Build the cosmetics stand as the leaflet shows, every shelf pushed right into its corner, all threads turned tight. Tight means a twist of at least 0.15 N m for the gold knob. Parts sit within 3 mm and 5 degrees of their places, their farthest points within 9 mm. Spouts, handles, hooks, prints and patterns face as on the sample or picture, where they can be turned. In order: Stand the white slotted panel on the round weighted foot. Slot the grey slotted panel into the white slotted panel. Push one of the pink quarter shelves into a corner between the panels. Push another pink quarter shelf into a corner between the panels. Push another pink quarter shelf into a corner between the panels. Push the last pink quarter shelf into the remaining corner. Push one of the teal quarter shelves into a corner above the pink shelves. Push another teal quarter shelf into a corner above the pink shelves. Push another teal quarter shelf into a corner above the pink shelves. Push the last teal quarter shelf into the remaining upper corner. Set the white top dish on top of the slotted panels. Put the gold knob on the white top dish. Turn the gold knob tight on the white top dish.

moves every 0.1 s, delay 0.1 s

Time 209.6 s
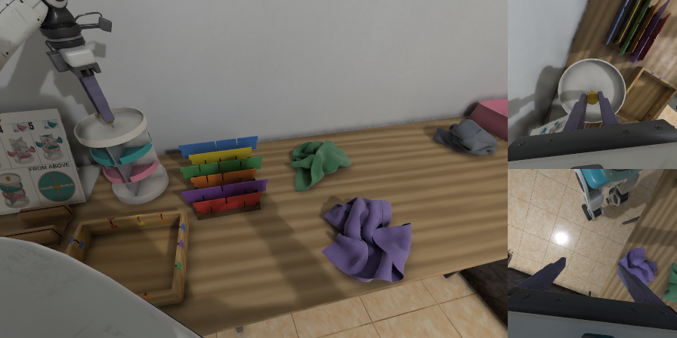C544 R594566250500600500455500589128e629526189 L404580382500600500571500430028e396539312

L500503500
L501503500
L501504500
hold
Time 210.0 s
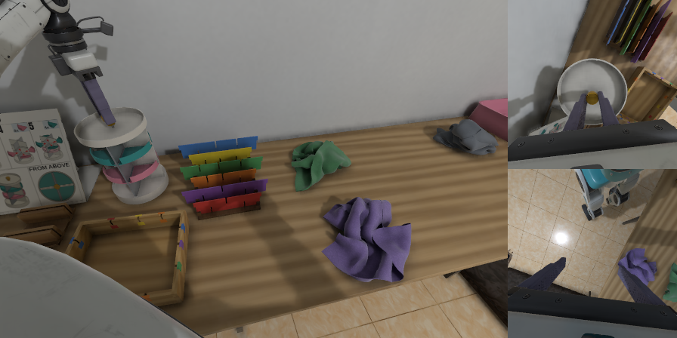C544 R594566250500600500455500589128e629526189 L404582382500600500571500430028e395539312

hold
hold
L499503500
L499506500
L500504500
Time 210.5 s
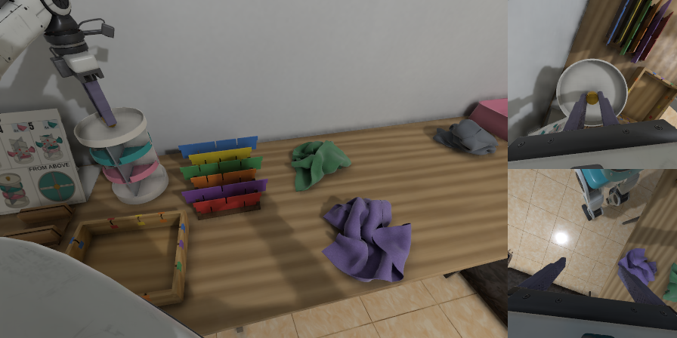C544 R594566250500600500455500589128e629526189 L404583383500600500571500430028e395540312

L499503500500503500500
L499502500500522500500
L499501500500543500500
L499501500500552500500
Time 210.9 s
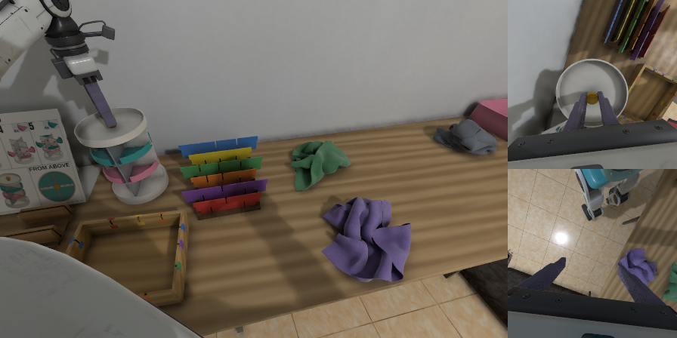C544 R594566250500600500455500589128e629526189 L404583383500600500553500415028e395540312

L500501500500554500500
Re500500500 L500501500500554500500e498497498
L500501499500554500500
L500501499500554500500
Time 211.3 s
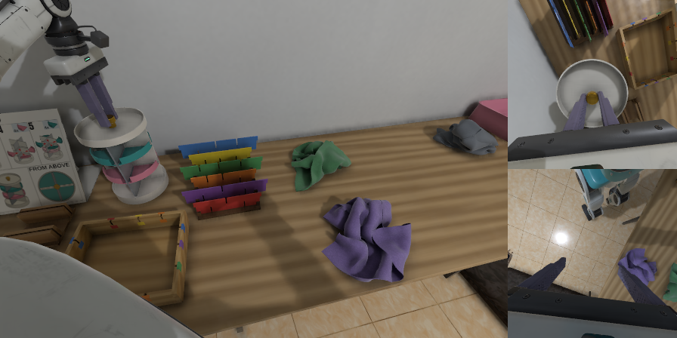C544 R594566250500600500455500589128e629526189 L404583383500600500484500401028e395539312

L500501499500554500500
L500501499500553500500
L499501499500553500500
L499501499500554500500
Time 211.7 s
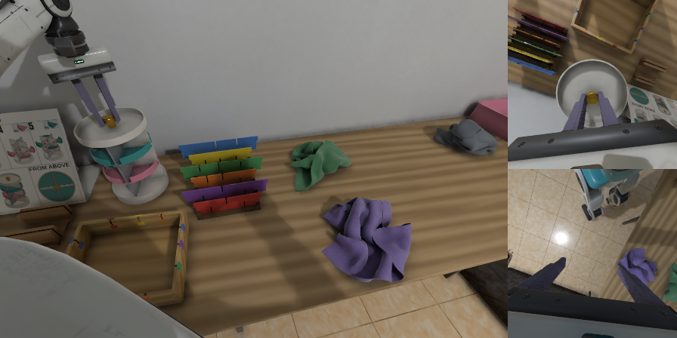C544 R594566250500600500455500589128e629526189 L404583383500600500417500444028e395539312

L499501499500554500500
L499501499500553500500e498497498
L499501499500553500500
L499501499500553500500
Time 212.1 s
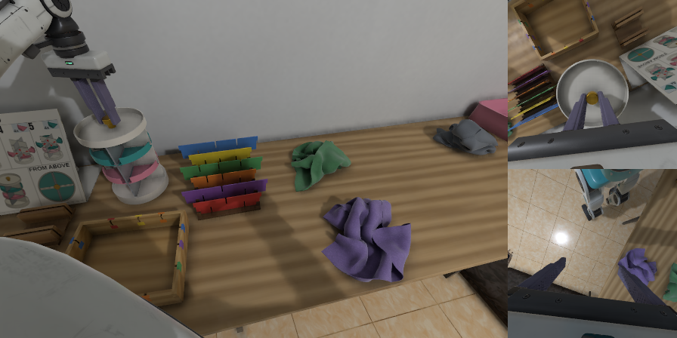C544 R594566250500600500455500589128e629526189 L404584383500600500403500522028e394539311

L499501499500554500500
L499501500500554500500
L499501500500553500500
L498501500500553501500
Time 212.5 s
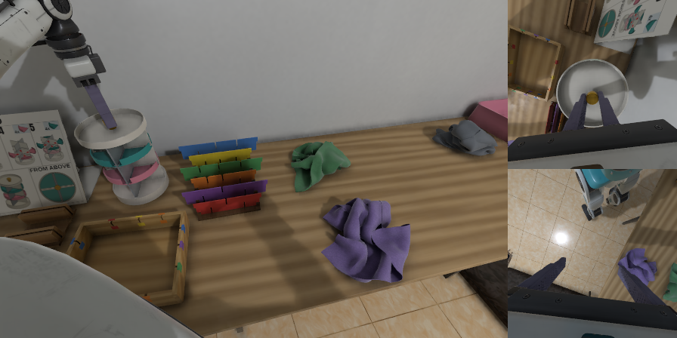C544 R594567250500600500455500589128e629526189 L404584383500600501450500587028e394540311

L498501500500553501500
L498502500500553501500
Re499500500 L498502500500554501500e499497499
L498501500500554501500
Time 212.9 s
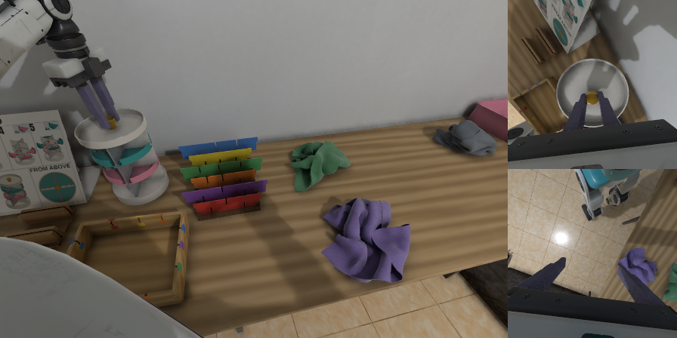C544 R594567250500600500455500589128e629526189 L404584383500600500529500596028e394540311

L498501500500553500500
L498501500500553500500
L499501500500549500500
L499501500500531500500
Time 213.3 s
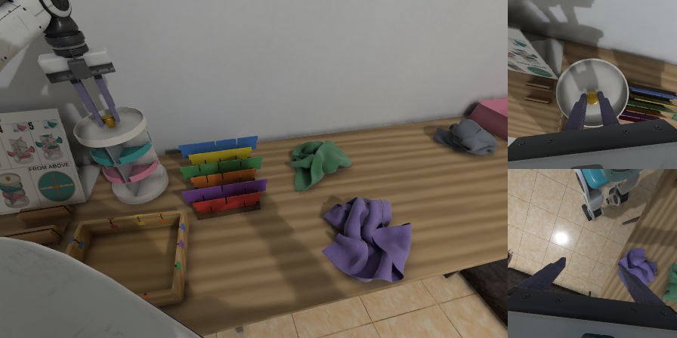C544 R594566250500600500455500589128e629525189 L404583382500600500590500544028e394538311

hold
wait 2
L499501500500500500511
hold
hold
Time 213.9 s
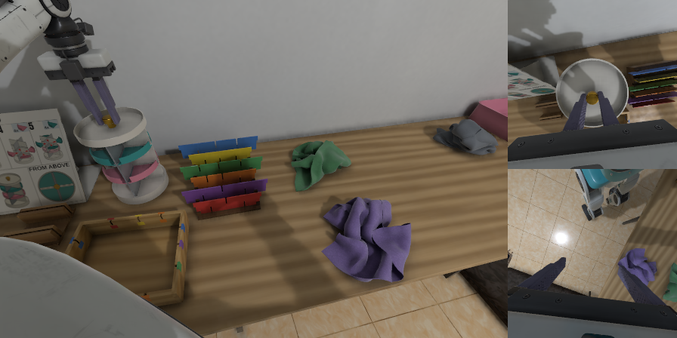C544 R594566250500600500455500589128e629525189 L404583382500600500598500518028e394538311

hold
hold
hold
L501500500500488500500
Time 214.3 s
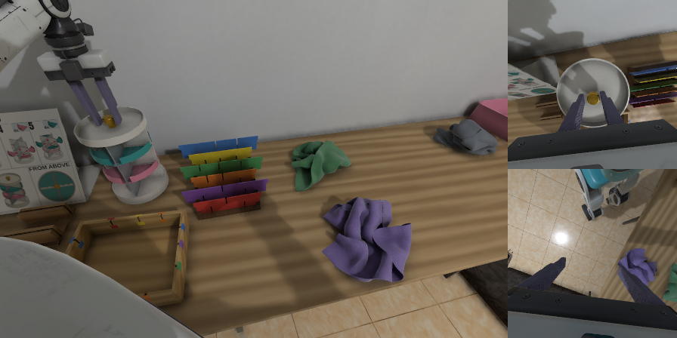C544 R594566250500600500455500589128e629525189 L404584382500600500598500518039e394538311

L501500500500466500500
L500500501500451500500e500498498
L500500501500447500500
L500500500500447500500
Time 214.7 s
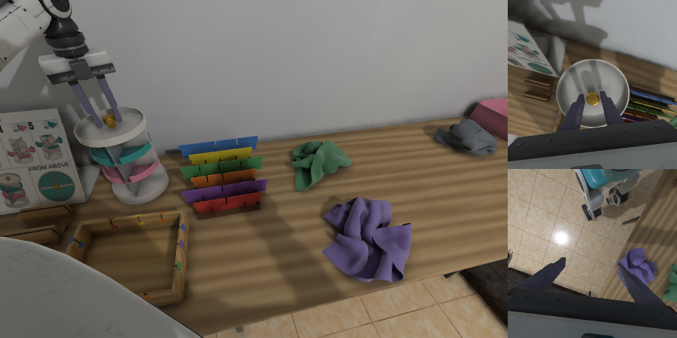C544 R594566250500600500455500589128e629525189 L404584383500600500574500567039e394538311

L500500499500447500500
L500500500500446500500
L500500500499446500500
L501500500500447500500
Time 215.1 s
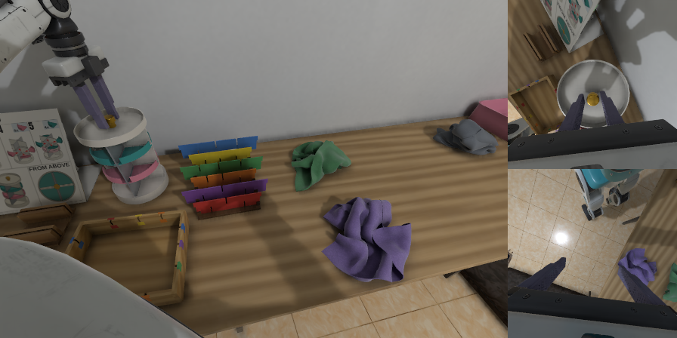C544 R594565250500600500455500589128e629525189 L404584383500600500502500600039e394539311

L500500500500447500500
L499500500500446500500e501498501
L500500500500446500500
L500500500500447500500
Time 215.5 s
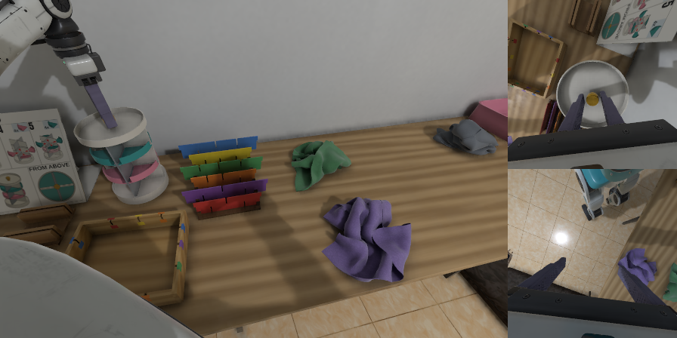C544 R594566250500600500455500589128e629525189 L404584383500600500428500570039e394539311

L500500500500447499500
L500500500500446499500
L500500500500446500500e501498500
Re501503502 L500500500499447500500
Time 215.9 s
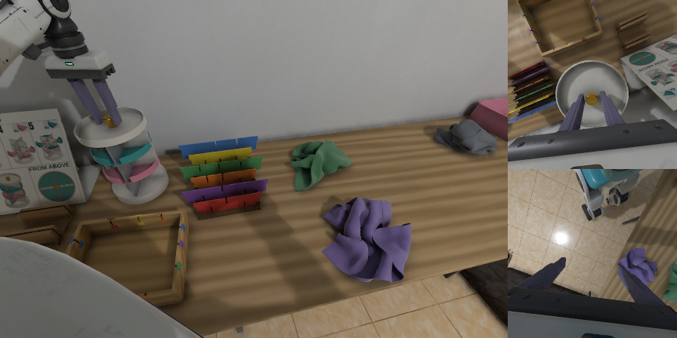C544 R594566250500600500455500589128e629525189 L404584382500600501400500495039e394539311

L500500500500447500500
L500501500500446500500
L500500500500446500500
L500499500500447499500
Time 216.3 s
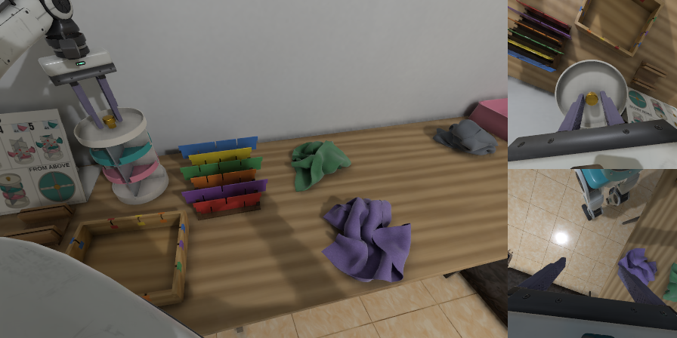C544 R594566250500600500455500589128e629526189 L404584383500600500436500423039e395539311

L500500500500447500500
L500500500500446500500
Re500500499 L500500500500446500500e499498499
L500500499500447500461
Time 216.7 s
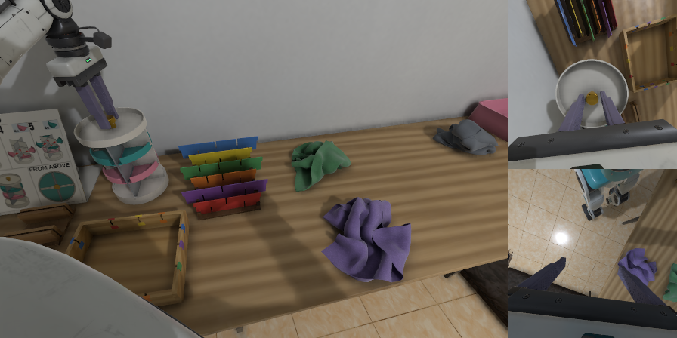C544 R594566250500600500455500589128e629526189 L404584383500600500512500401039e395540312

L500500500500447500500
L500500500500459500500
L500500500500480500500
L500500500500507500500
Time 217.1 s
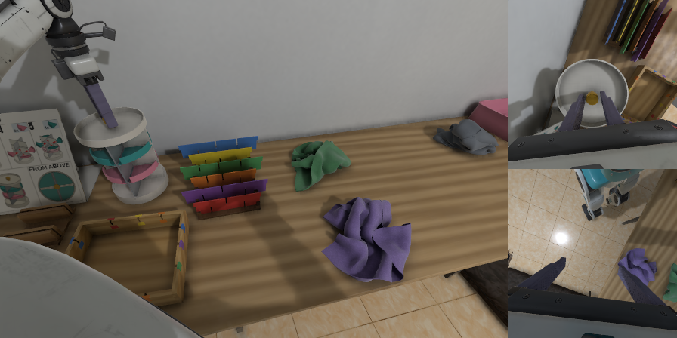C544 R594566250500600500455500589128e629526189 L404584382500600500571500430035e395540312

L500500500500534500500
L500500500500549500500
L500500500500553500500
L500500500500554500500
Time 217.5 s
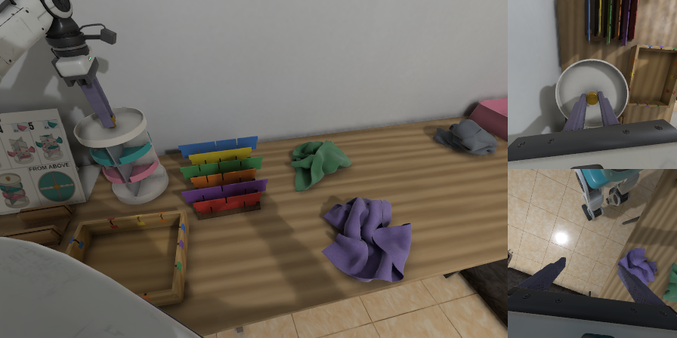C544 R594566250500600500455500589128e629526189 L404584383500600500526500403028e395540312

L500500499500554500500e498497498
L500500499500553500500
L500500499500553500500
L500500500500554500500
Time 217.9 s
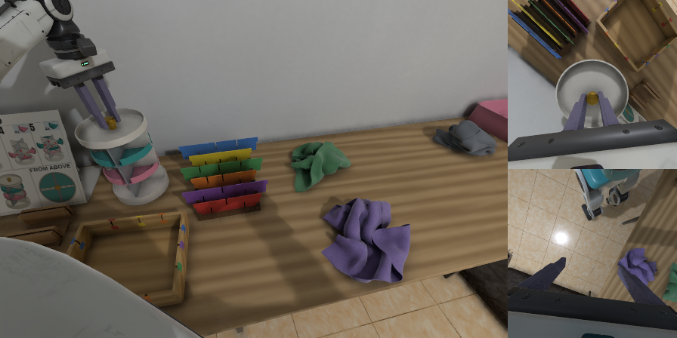C544 R594567250500600500455500589128e629526189 L404585383500600501447500415028e394540311

L500500500500554500500
L500500499500553500500
L499500499500553500500
L499500499500554500500
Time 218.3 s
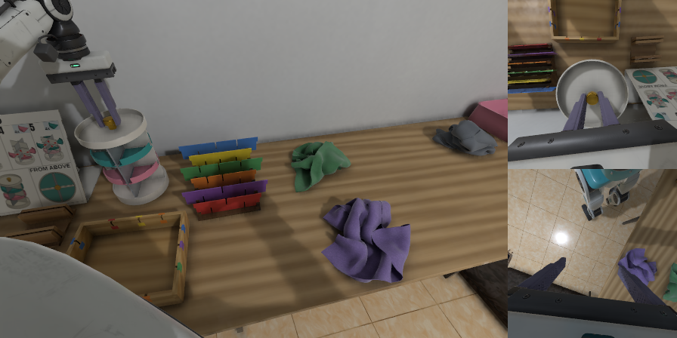C544 R594567250500600500455500589128e629526189 L404585383500600501402500481028e394540311

Re499500500 L499500500500554501500e500496500
L499500500500554501500
L499500500500553500500
L499500500500553501500
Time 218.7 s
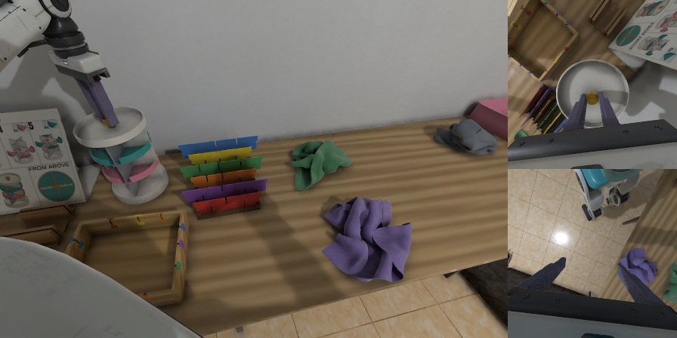C544 R594565250500600500455500589128e629525189 L404583383500600501419500559028e394538311

L499500500500554501500
L499500500500554501500
L499500500500553501500
L499500500500553500500
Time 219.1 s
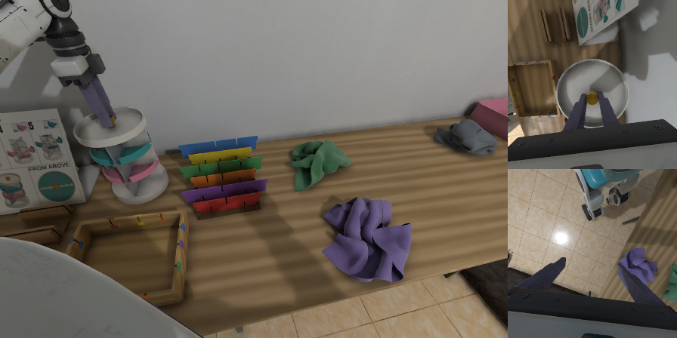C544 R594566250500600500455500589128e629525189 L404584382500600500488500599028e394539311

L499500500500554500500e500498499
L499500500500554500500
L499500500500553500500
L499500500500553501500
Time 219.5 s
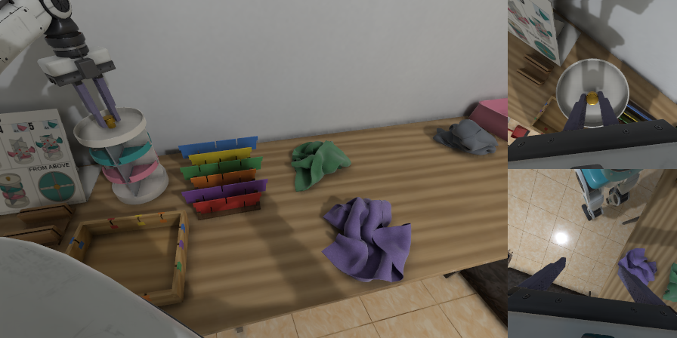C544 R594566250500600500455500589128e629525189 L404584383501600500565500576028e394538311

L499500500501554500500
L500500499500542500500
L500500500500519501500
hold
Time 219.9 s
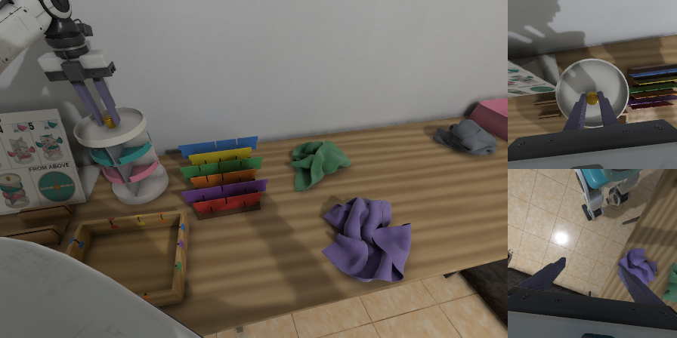C544 R594566250500600500455500589128e629525189 L404584382500600500598500519028e394539311

L500500500500500500500
hold
hold
L500500500500500500511
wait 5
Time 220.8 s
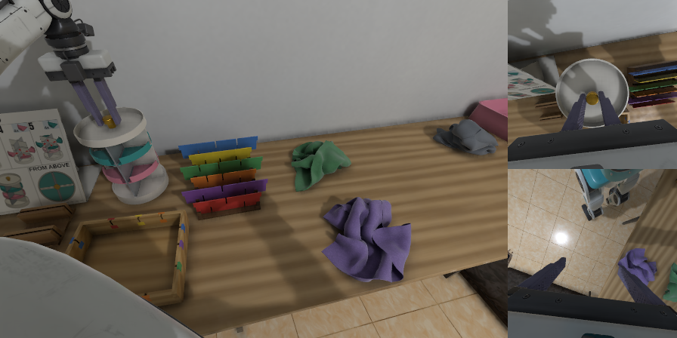C544 R594566250500600500455500589128e629525189 L404584382500600500598500519039e394539311

L500500500500488500500e500496499
L500500500500466500500
L500499500500452500500
L500500500500447500500
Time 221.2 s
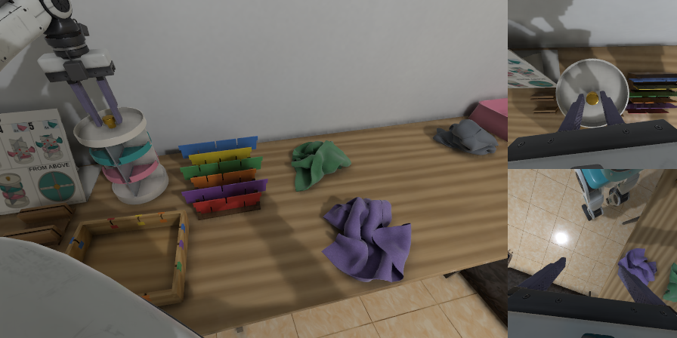C544 R594566250500600500455500589128e629525189 L404584383500600500591500542039e394538311

L500500500500446500500
L500500500500447500500
L500500500500447500500
L500500500500446500500
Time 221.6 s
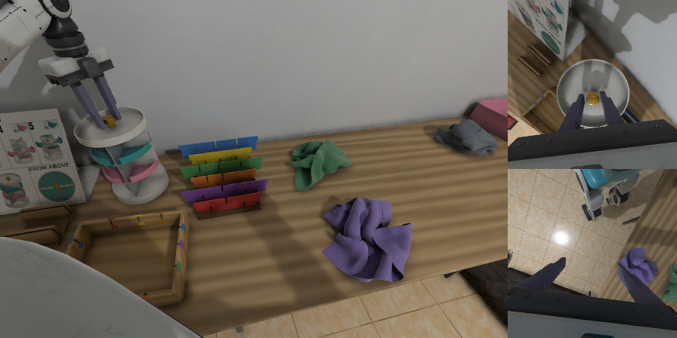C544 R594566250500600500455500589128e629525189 L404584383500600501532500595039e394539311

L500500500500446500500e501497500
L500500500500447500500
L500500500500447499500
L500501499500446499500
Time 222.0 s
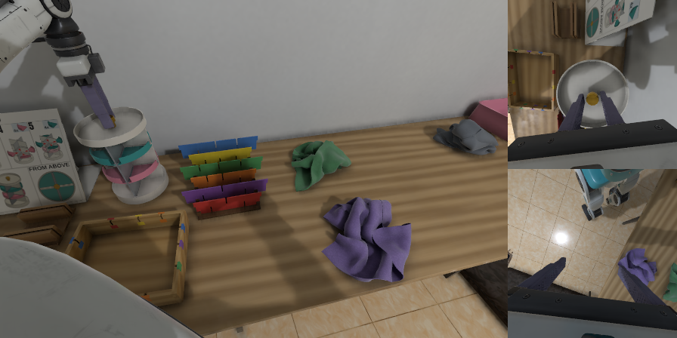C544 R594566250500600500455500589128e629525189 L404583383500600501453499588039e394538311

L500500500499446500500
L500500500499447500500
L500500500500447500500
L499500500500446500500
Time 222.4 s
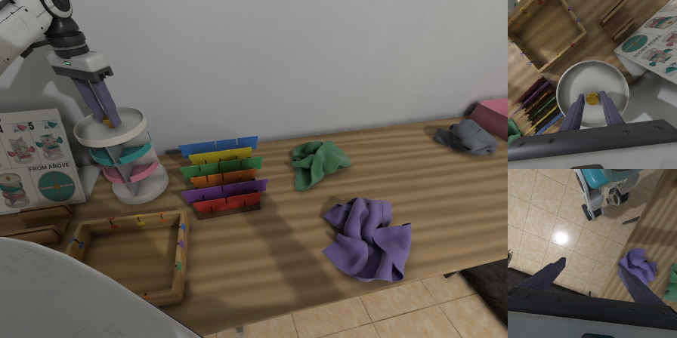C544 R594566250500600500455500589128e629525189 L404584383500600500403500526039e395539311

L500500500500446500500e500499499
Re501503502 L501500500500447500500
L500500500500447500500
L500500500500446500500
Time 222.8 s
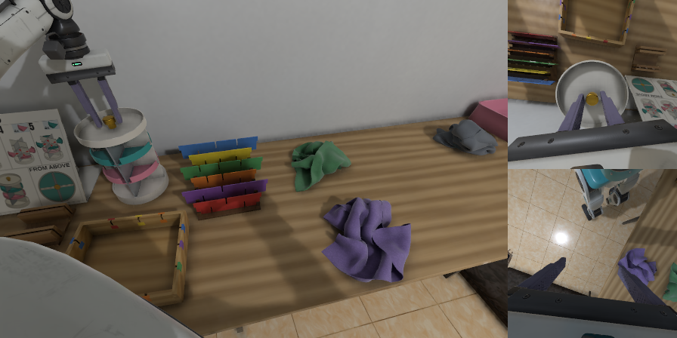C544 R594566250500600500455500589128e629526189 L404584383500600500415500447039e395539311

L500500500500446500500
Re500500500 L500500500500447499500e499498499
L500500500500447499500
L499500500500446500500
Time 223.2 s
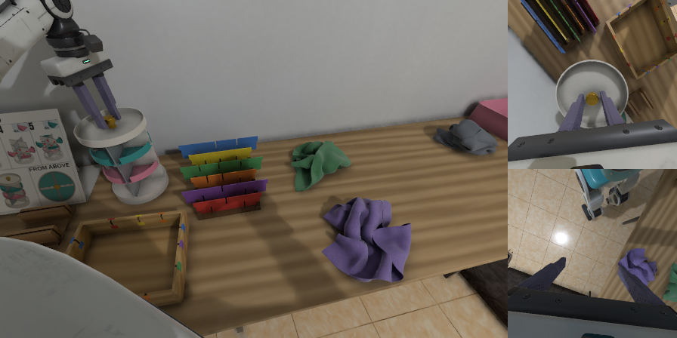C544 R594566250500600500455500589128e629526189 L404584383500600500481500402039e395540312

L500500500500446500461
L500500500500447500500
L500500500500459500500
L500500500500480500500
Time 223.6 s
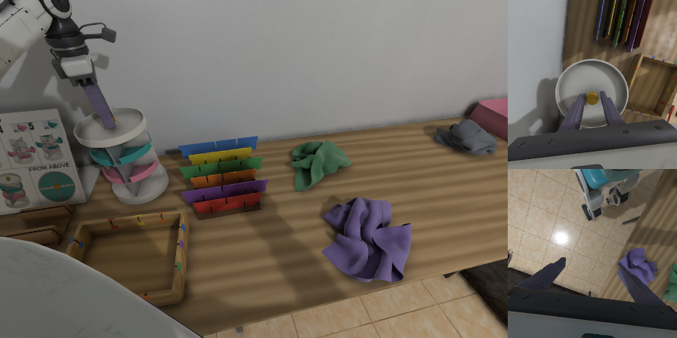C544 R594566250500600500455500589128e629526190 L404584383500600500559500419039e395540312

L500500500500508500500
L500500500500534500500
L500500500500549500500
Re500500499 L500500500500553500500e498496498
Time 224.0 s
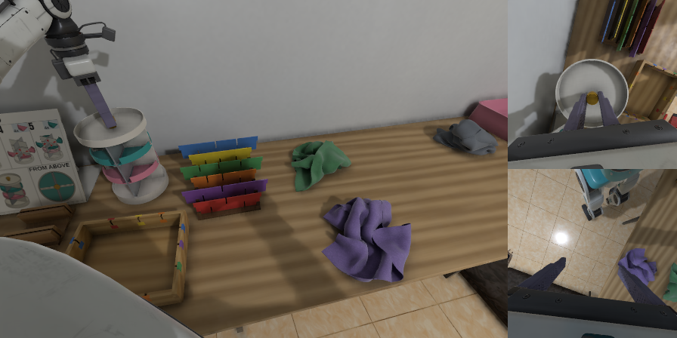C544 R594566250500600500455500589128e629526190 L404584383500600500553500415028e395540312

L500500499500553500500
L500500499500554500500
L500500500500554500500
L500500500500553500500
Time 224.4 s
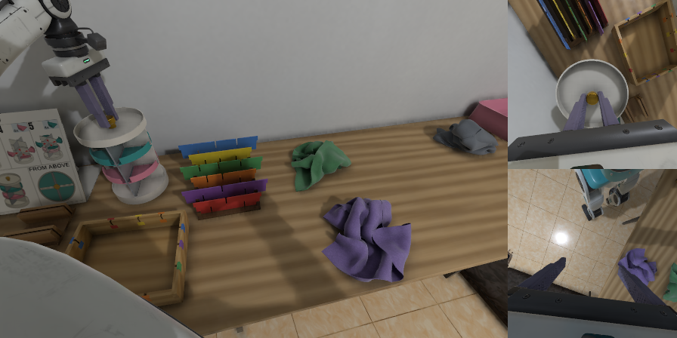C544 R594566250500600500455500589128e629526189 L404584382500600500475501403028e394539311

L500500500500553500500
L500500500500554500500
L500500499500554500500
L499500499500553500500
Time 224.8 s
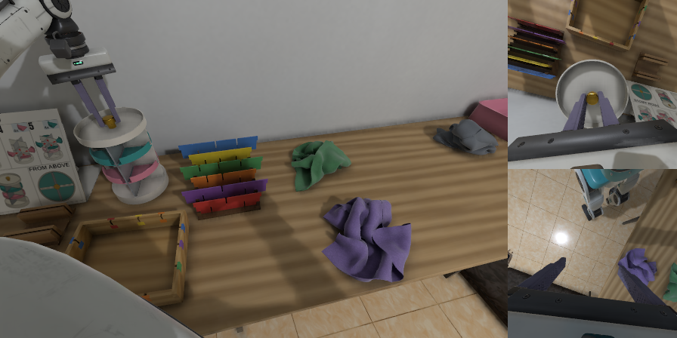C544 R594566250500600500455500589128e629526189 L404584383500600500412500452028e395539311

L499500499500553500500e499497498
L499500499500554500500
L499500500500554500500
L499500500500553501500
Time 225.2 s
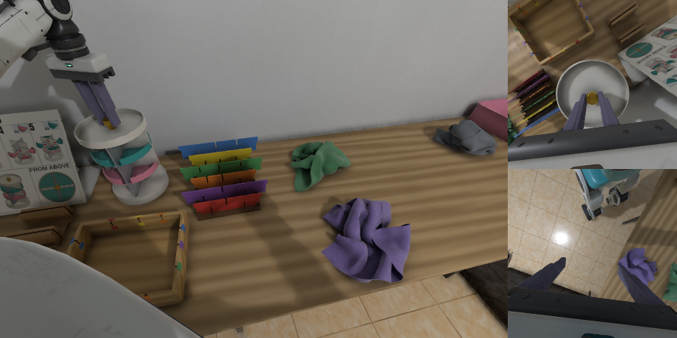C544 R594566250500600500455500589128e629526189 L404585382500600500405500532028e394540311

L500500500500553501500
L499500500500554500500
L499500500500554500500
Re499500500 L499500500500554500500e499497499
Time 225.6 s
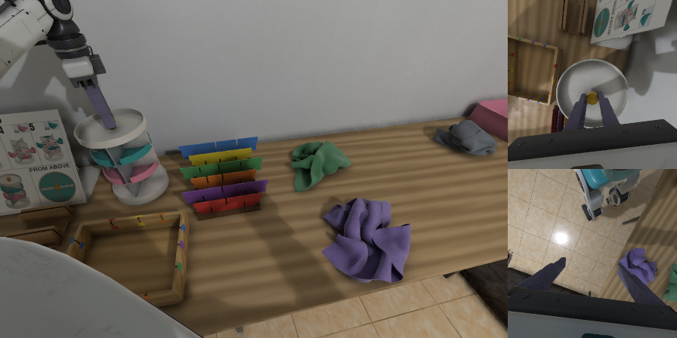C544 R594566250500600500455500589128e629526189 L404585383500600500459500591028e394540311

L499500500500554500500
L499500500500553500500
L499500500500553500500
L500500499501553500500
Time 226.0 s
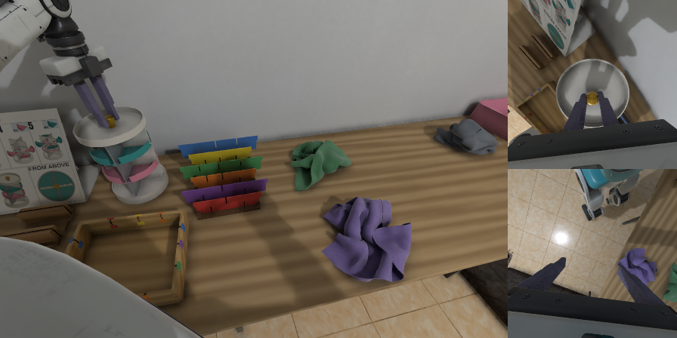C544 R594565250500600500455500589128e629525189 L404584383500600500538500592028e394538311

L500500499501554500500
L500500500500554500500
L500500501500541500500
L500500500500520500500
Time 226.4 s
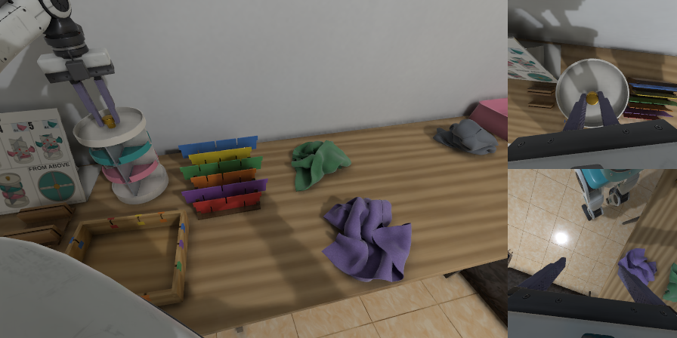C544 R594565250500600500455500589128e629525189 L404584382500600500594500535028e394538311

hold
hold
L500499500500499500511
hold
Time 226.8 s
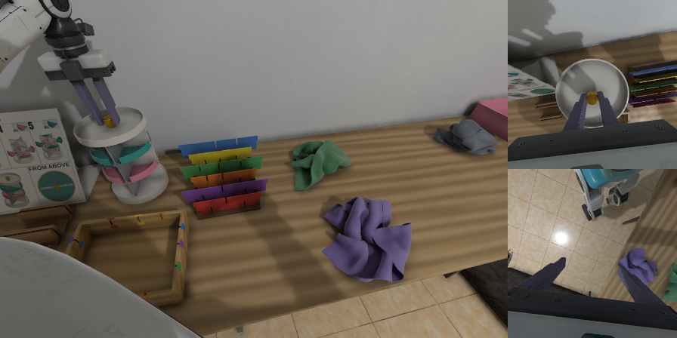C544 R594565250500600500455500589128e629525189 L404584382500600500598500518028e394538311

L500499500500500500500
Le500496499
hold
hold
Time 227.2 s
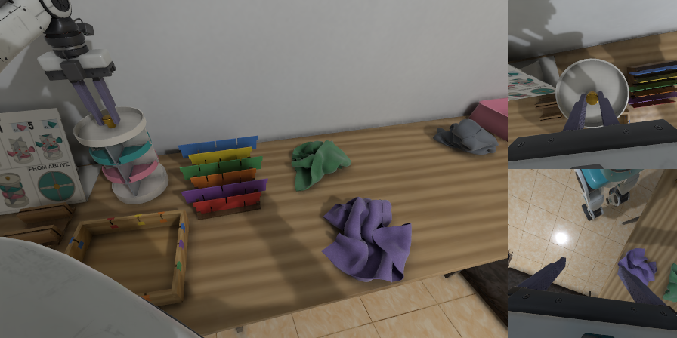C544 R594565250500600500455500589128e629525189 L404584382500600500598500518028e394538311

hold
hold
L500500500500496500500
L500501500500477500500
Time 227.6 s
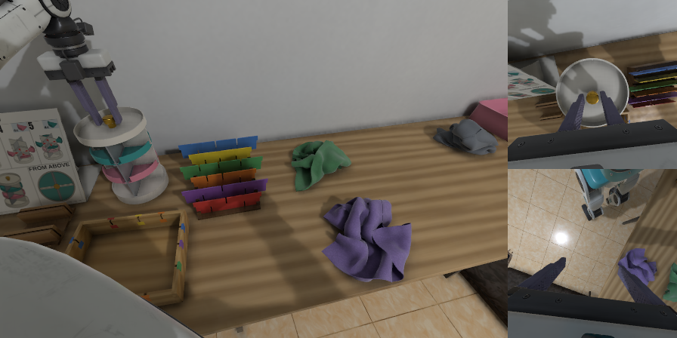C544 R594565250500600500455500589128e629525189 L404583382500600500598500518039e394537311

L500501500500457500500
L500500500500449500500
L500500500500447500500
L500500500500446500500
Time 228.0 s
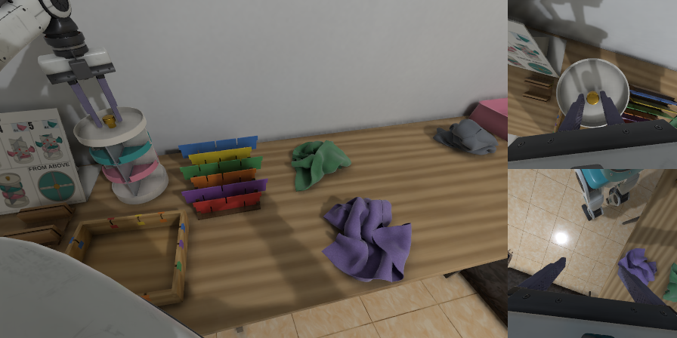C544 R594565250500600500455500589128e629525189 L404584382500600500575500567039e394538311

L500500500499446500500
L500500500500447500500e500498500
L500500500500447500500
L500500500500446500500
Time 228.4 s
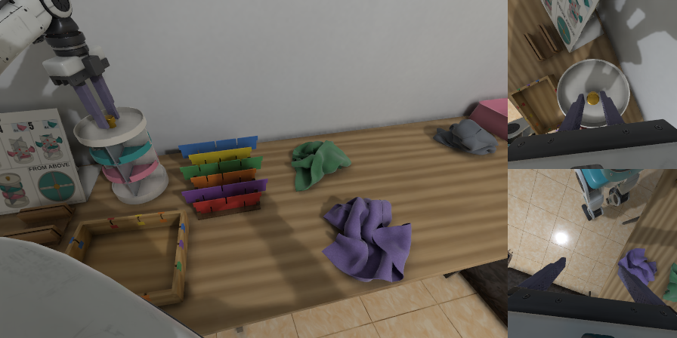C544 R594566250500600500455500589128e629525189 L404584382500600500502500600039e394539311

L500500500500446500500
L500500500500447500500
L500500500500447500500
L500500500500446499500
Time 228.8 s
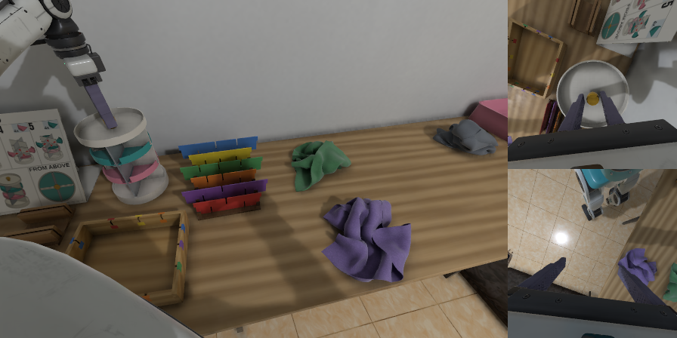C544 R594566250500600500455500589128e629526189 L404584382500600500428499570039e394539311

Re500500499 L500500500500446499500e499498499
Re501504502 L500500500500447500500
L500500500500447500500
L500500500500446500500
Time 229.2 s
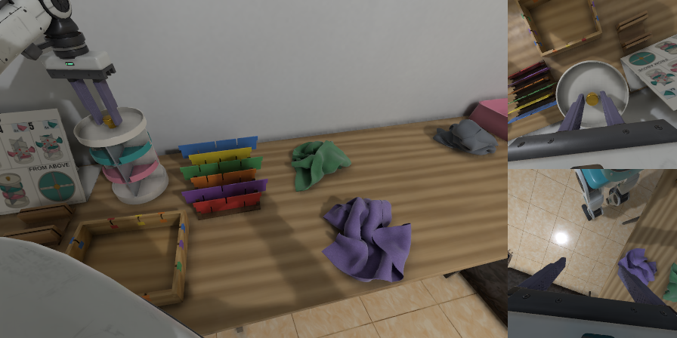C544 R594566250500600500455500589128e629526189 L404584383500600501400500495039e394539311

L500500500500446499500
L500500500500447499500
L500500500500447500500
L500500500499447500500
